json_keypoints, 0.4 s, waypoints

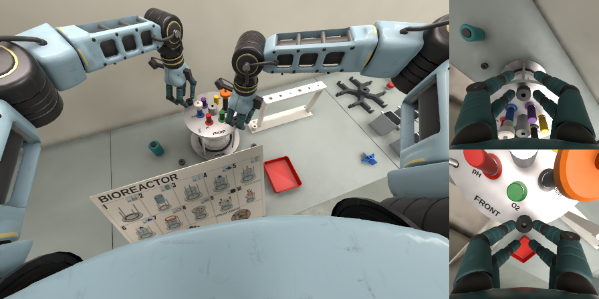R 442 -119 206, 0 0 -100, 74 -67 0, 23, tips 19 -20 130, 19 20 131, -19 15 130, -19 -14 130. L 576 57 207, 0 0 -100, 85 -53 0, 29, tips 19 23 131, 19 -23 131, -19 -23 131, -19 23 131. Base. Camera 119 -12 629, 47 -8 -88, -17 -99 0
{"right": {"points": [441.6, -119.4, 326.3, 425.8, -104.6, 206.3, 458.0, -133.6, 206.3], "thumb": [18.6, -19.5, 130.5], "index": [18.6, 20.0, 130.6], "middle": [-18.6, 15.1, 130.1], "ring": [-18.6, -14.0, 129.8]}, "left": {"points": [576.8, 57.0, 327.5, 597.5, 43.8, 207.4, 555.5, 70.0, 207.5], "thumb": [18.5, 22.7, 131.3], "index": [18.6, -22.9, 131.1], "middle": [-18.6, -23.0, 131.5], "ring": [-18.6, 22.9, 130.9]}, "base": [0.0, 0.0, 0.000]}

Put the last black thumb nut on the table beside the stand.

{"right": {"points": [441.4, -119.1, 326.4, 431.9, -110.2, 206.4, 451.4, -127.7, 206.4], "thumb": [18.6, -8.3, 127.3], "index": [18.6, 2.1, 124.4], "middle": [-18.6, 2.4, 125.7], "ring": [-18.6, -1.9, 125.0]}, "left": {"points": [576.6, 57.3, 327.6, 597.3, 43.9, 207.5, 555.2, 70.2, 207.6], "thumb": [18.5, 23.3, 131.6], "index": [18.6, -23.2, 131.1], "middle": [-18.6, 0.0, 124.5], "ring": [-18.6, 0.9, 124.9]}, "base": [-0.1, 0.1, 0.000]}
